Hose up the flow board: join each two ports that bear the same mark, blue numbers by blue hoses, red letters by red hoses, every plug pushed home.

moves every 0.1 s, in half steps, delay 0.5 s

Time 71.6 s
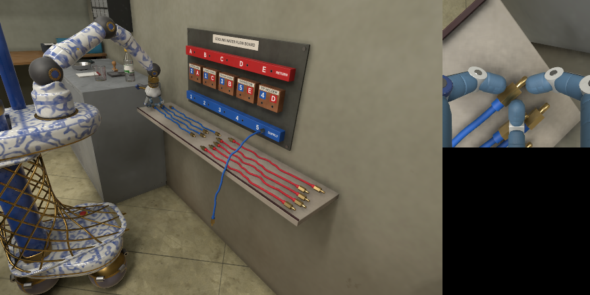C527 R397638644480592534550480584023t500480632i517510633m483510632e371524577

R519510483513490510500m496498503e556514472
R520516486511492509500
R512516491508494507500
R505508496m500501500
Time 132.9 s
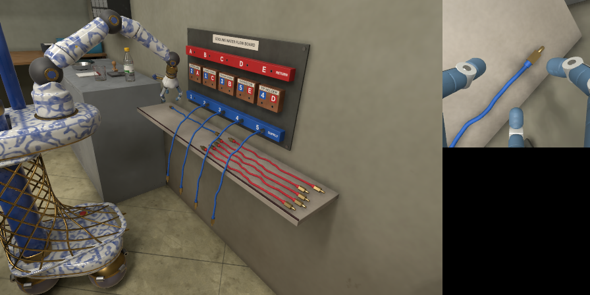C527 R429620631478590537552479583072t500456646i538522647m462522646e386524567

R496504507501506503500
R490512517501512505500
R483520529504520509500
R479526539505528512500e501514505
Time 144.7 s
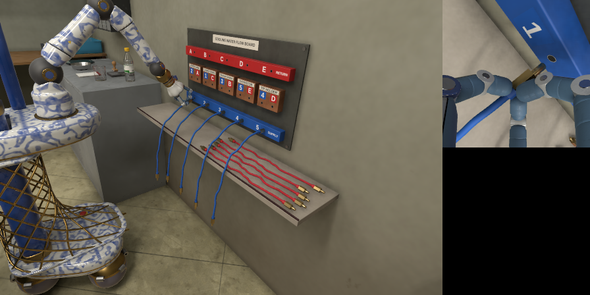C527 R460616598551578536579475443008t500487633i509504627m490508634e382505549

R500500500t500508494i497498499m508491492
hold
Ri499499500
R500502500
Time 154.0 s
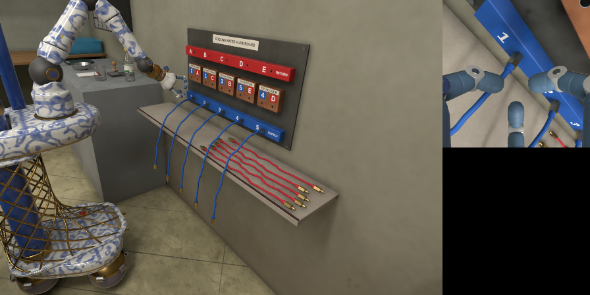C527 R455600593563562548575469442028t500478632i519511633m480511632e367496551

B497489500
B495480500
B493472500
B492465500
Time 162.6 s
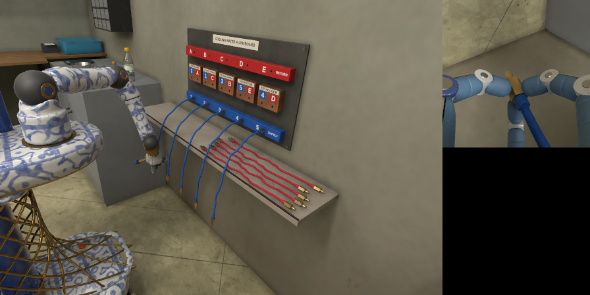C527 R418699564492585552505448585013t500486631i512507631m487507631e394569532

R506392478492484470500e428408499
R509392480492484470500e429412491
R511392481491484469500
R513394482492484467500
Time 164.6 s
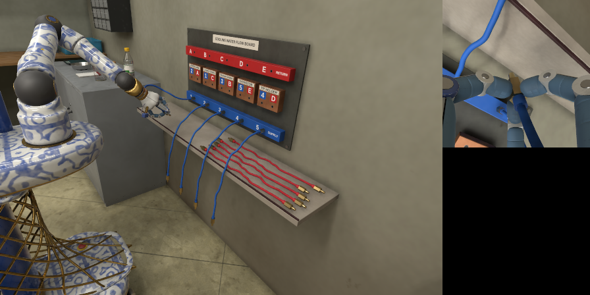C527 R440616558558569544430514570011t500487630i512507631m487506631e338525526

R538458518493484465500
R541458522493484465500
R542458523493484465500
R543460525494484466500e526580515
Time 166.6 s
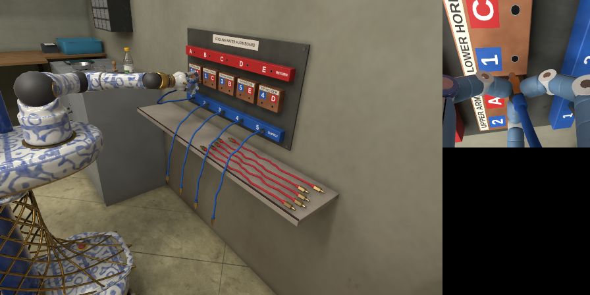C527 R475584579571515568456586527011t500487630i512506631m488507631e349578537

R510500506m529487471
R509500508i471483466
R509500508
hold
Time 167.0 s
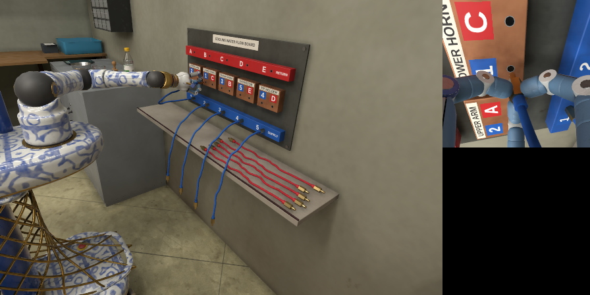C527 R479585579570520569452584524011t500488630i512507631m488507630e354575538

hold
R509502508
R515502514e514504499
R519502516
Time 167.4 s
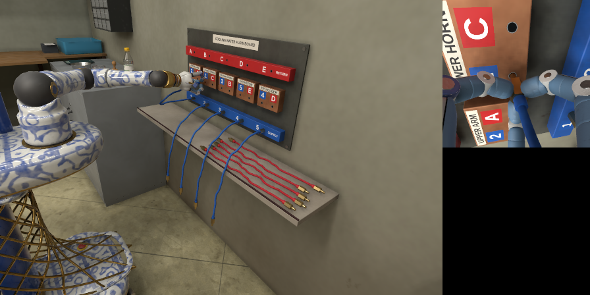C527 R481585580570521569452584524011t500488631i512507631m487507631e356574538

R517502515
R521502519
R523504520t500519484i472483468m527483470
hold
hold
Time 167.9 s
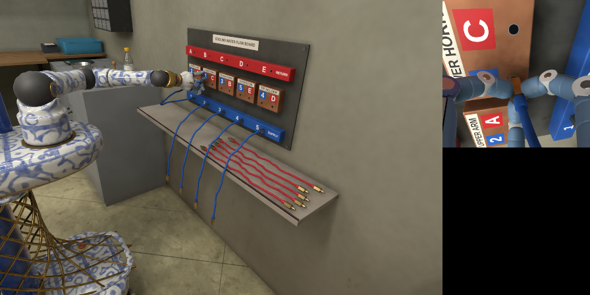C527 R483585581570521569452584524011t500488630i512508631m487508631e358575538

R507504509
R501504505t500518487
R497502501
R492502498
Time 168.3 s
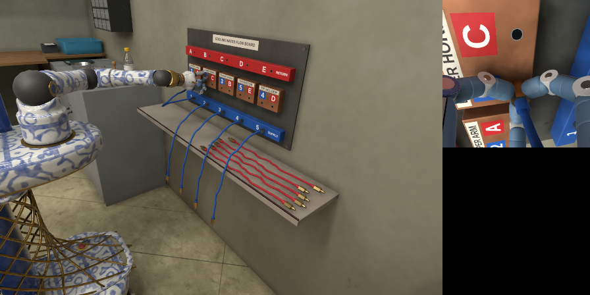C527 R485585583570521569452584524011t500489628i512508631m488509631e360574538

hold
Rt500519484
hold
R496502500
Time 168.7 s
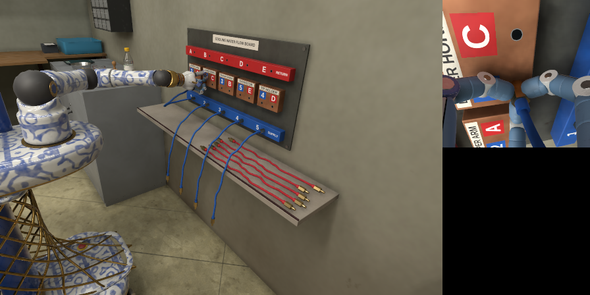C527 R484585582570520568452584524011t500489628i512508631m488509631e359574538

Rt500515488i477487477m523487478
Rt500506496i490495494m509495494
Rt500499500i499500500m500500501
R494502499t500499500i501501500m499501500
R493498496t500498499i501501499m498501499
R487486490t500498500i501501499m498501499
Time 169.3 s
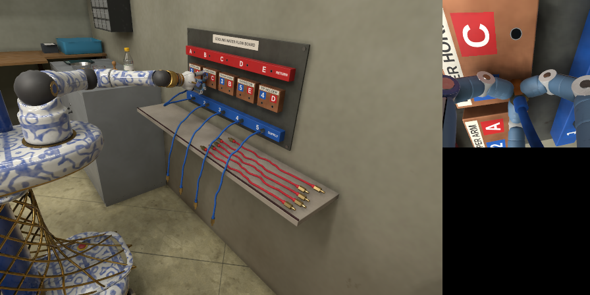C527 R484585582570520568452584524010t500488630i512507632m488508631e359574538

R478476482502502501500t500494500i505503499m495503500
R458474466506508506500t500490502i508505499m492504501
R435476452511516509500t500491502i508505498m493504501e421474493
R421484444513522513500t500494502i506504499e398472484
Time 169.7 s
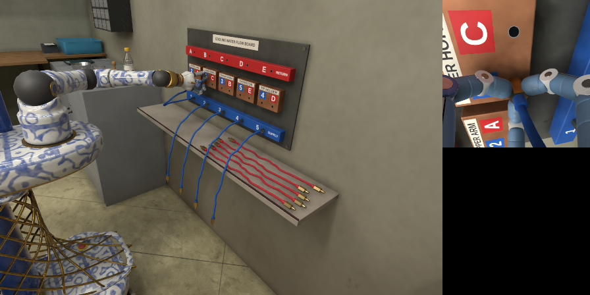C527 R483585582570521569452584524014t500486630i514508633m486508632e358574538

R417492440513526517500t500497501
R421502442511528521500i500500501
R427510447509530524500i498499501
R434518454508530526500
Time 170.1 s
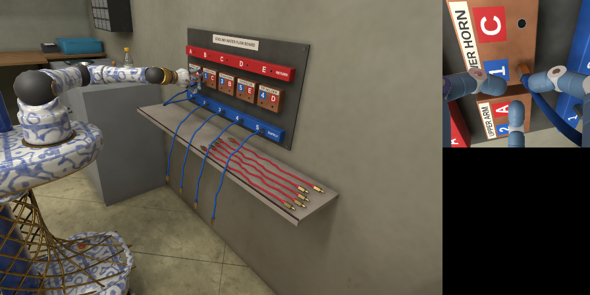C527 R476580576572520566450582528029t500479631i521512633m481511632e352571538

R439522457505528526500i498499500
R442524461504528528500
R442524461504528528500
R443528462504528528500
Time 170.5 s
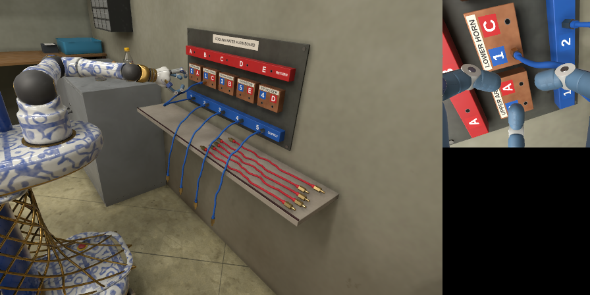C527 R457580562582526552447570548037t500474632i524514633m478513633e325558531

R447536464504528528500
R449548468505530526500
R453558470505530526500
R460574477504528525500
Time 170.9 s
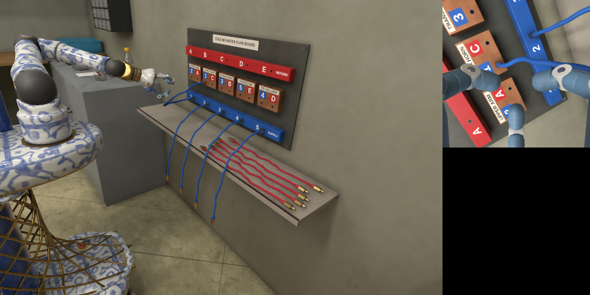C527 R446584554584538538446559560036t500474632i523513633m478513633e316542523

R469588482502528524500
R477598491502526520500
R488604497501522517500
R494606499501520514500
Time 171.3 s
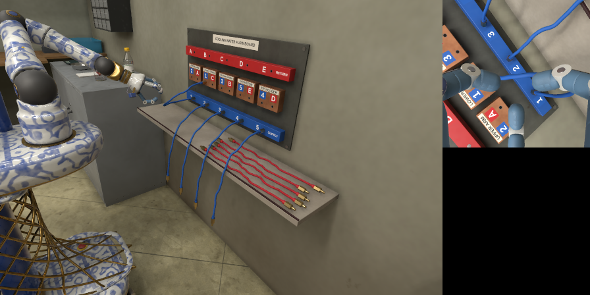C527 R433595545581554521451544575036t500474632i523513633m478513633e315519511

R496606500499520513500
R496606500499520513500
R497606501501518514500
R497606501501518514500
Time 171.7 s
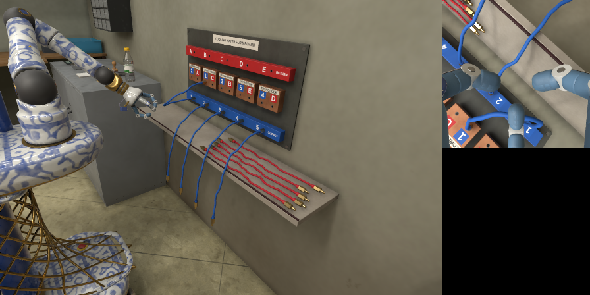C527 R427613542576564508460537584036t500474632i523513633m478513633e320520515

R496606500502518513500
R496606500502520513500
R497604501501518514500
R497600501501518514500
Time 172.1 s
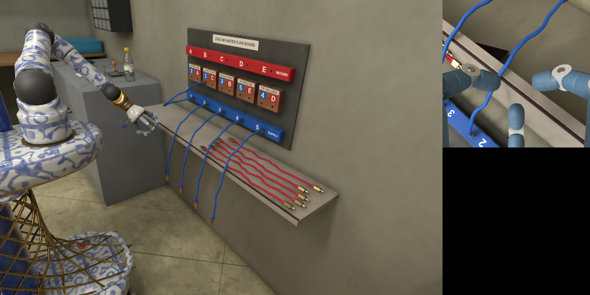C527 R426641542569572496471534590036t500474632i523513633m478513633e331535528

R496592500502516513500
R498570499502512508500
R500544500501508505500
R498520499
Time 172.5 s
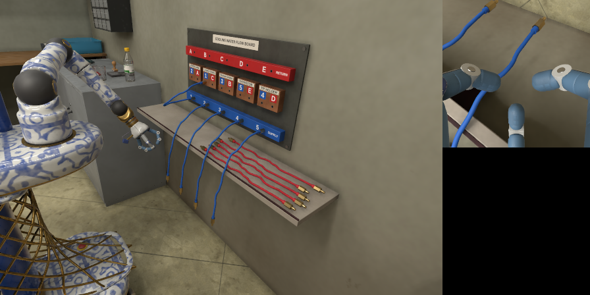C527 R425664542561578486482531593036t500474632i523513633m478513633e342549536

R500506500
hold
R500498500
R501500498
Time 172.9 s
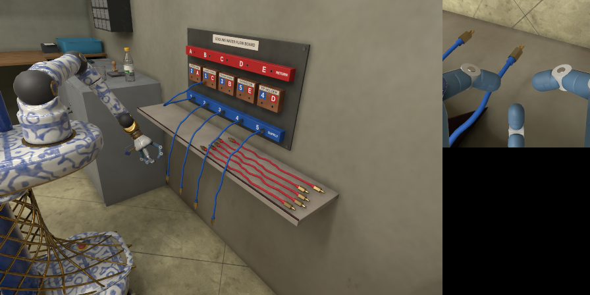C527 R424680541555581481490530595036t500474632i523513633m478513633e349558538

R511512497498500503500
R524528495497500505500
R538546490496500507500
R548558489495500509500
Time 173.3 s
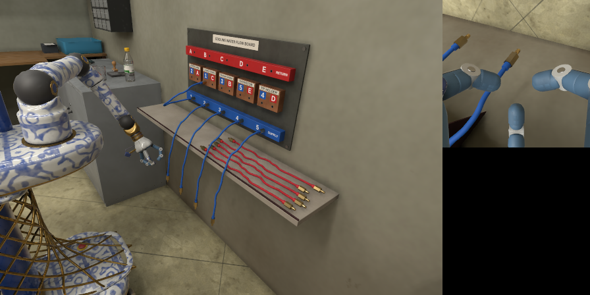C527 R424681541554582480490529595036t500474632i523513633m478513633e351560538

R552560487495500509500
R548552486495500509500
R539534488
R529520489
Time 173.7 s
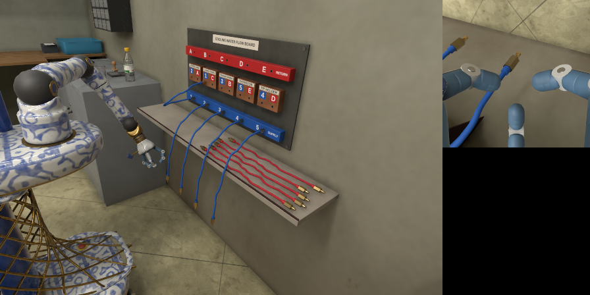C527 R429687540551583478489531594036t500474632i523513633m478513633e359564539

R516508493
hold
hold
hold
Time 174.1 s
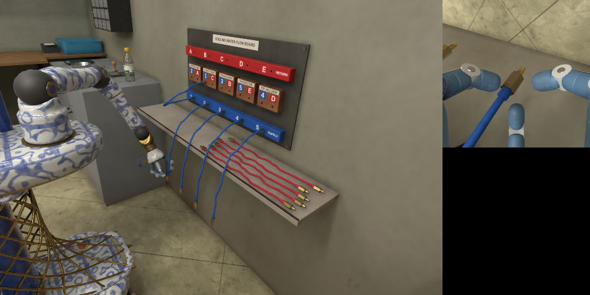C527 R439699537546585475488534593036t500474632i523513633m478513633e374573537

hold
Rt500502500i498499500m502498500
R497498501501502498500t500504500i496498500m504497500
Rt500504500i496498500
R500500500500500500500t500504500i496497500m504498500
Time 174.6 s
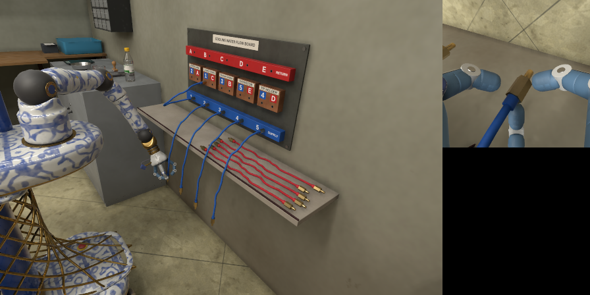C527 R441700536547585476488534593036t500474632i523513633m478513633e375574537

Ri496497500m504498500
Rt500503500i496497500m504498500
Rt500503500i495498500m504498500
Rt500504500i495498500m504498500
Rt500504500i495498500m504498500
Rt500499500i499500500m501500500
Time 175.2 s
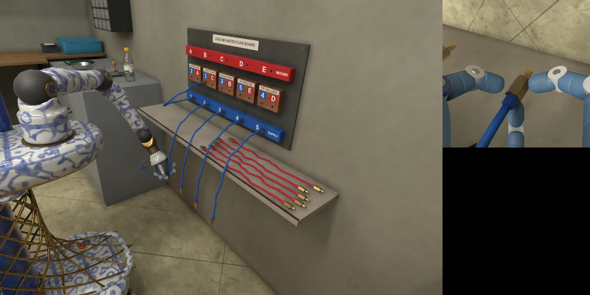C527 R441700537547585476488533594026t500479632i518510633m482510633e375575537

Rt500504497i493496495m507495495
R495490501502502501500t500510493i487492488m514491488
R485476505506504501500t500514490i483490484m518489484
R471456513511506502500t500513491i485491487m516490486
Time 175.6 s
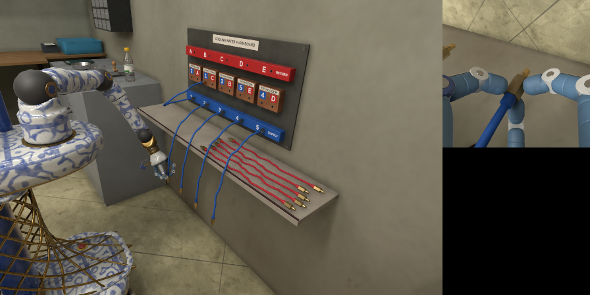C527 R441700537547585476488533594017t500482633i513508633m486508633e375575537

R459434518517510503500i486491489
R455420525521514503500i487492490
R454414531524516503500
R455412536526518504500
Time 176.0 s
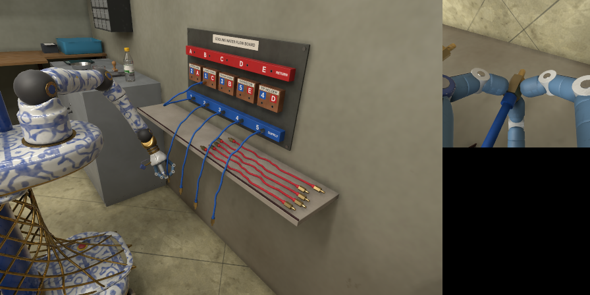C527 R440698537546585476489532594012t500483632i510506631m489507631e374571537

R458412540527518505500
R460412544527518505500
R461412547527518505500
R463412548527518505500
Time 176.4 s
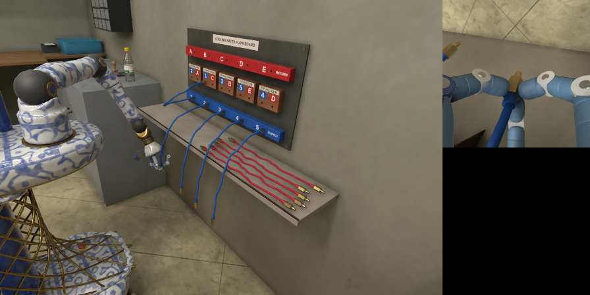C527 R431683542543589485496519598011t500484631i510506630m489507631e367552538

R464414546527518505500
R469418544529518506500i488491491m515490487
R478422541529520506500
R490430536530520504500
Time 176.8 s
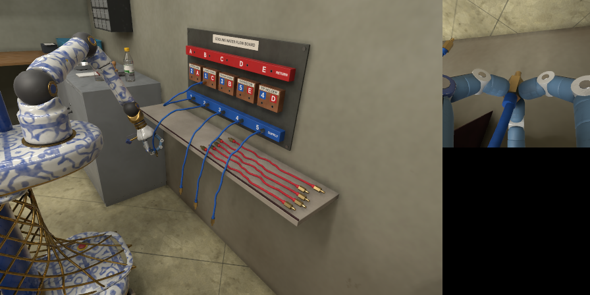C527 R422667550540592497508500600011t500484631i510506630m489507631e363537535

R500438532532518505500
R507446527532518505500
R514450524530520504500
R519454523530520504500
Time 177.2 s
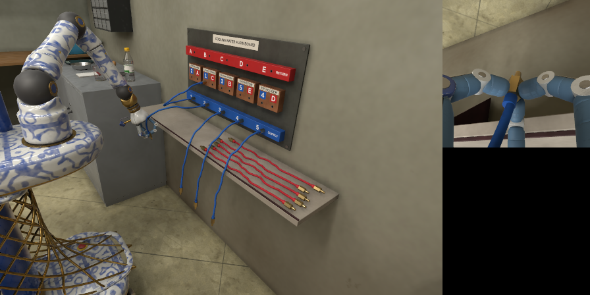C527 R414646562537592514523477594011t500484631i510506630m489507631e358516525

R522456522530518504500
R525458521532518505500t500513491i488492491m515489486
R526460520533518503500
R527462518531518502500
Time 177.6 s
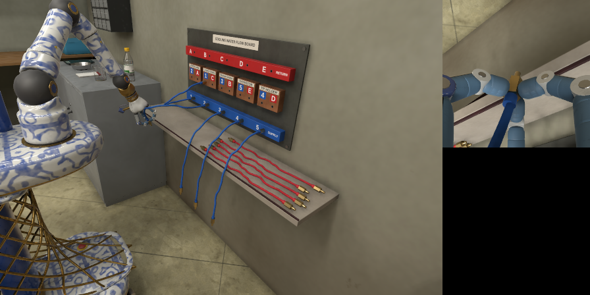C527 R414632570537588529538457582011t500484631i510505630m489507631e360508518

R528460519530520504500
R527460518532520505500
R527460518532518505500
R526462520530518504500
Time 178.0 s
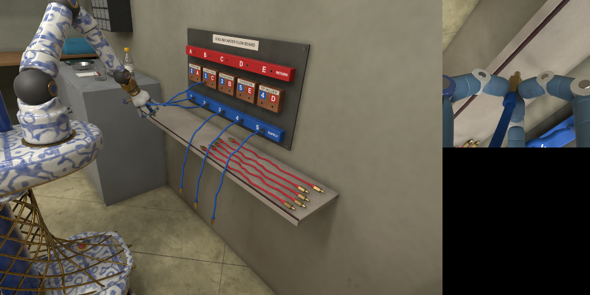C527 R419623575540581544551441563011t500484631i510505630m489506631e365503514

R527462521530518504500
R527462521531518502500
R528462519531520502500
R527462521533520503500
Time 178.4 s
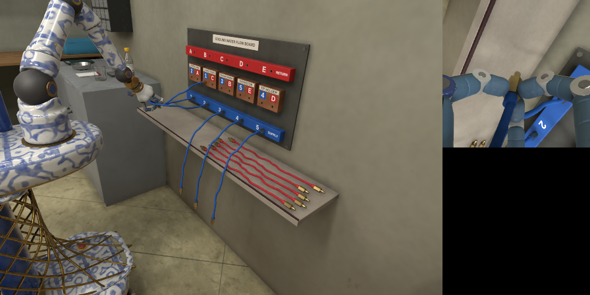C527 R425614580545570555560430539011t500484631i510505630m489506631e370500511

R529462522532518505500t500513490i489492492m515488486
R532464521530518504500
R531466523531520502500
R535468523531520502500
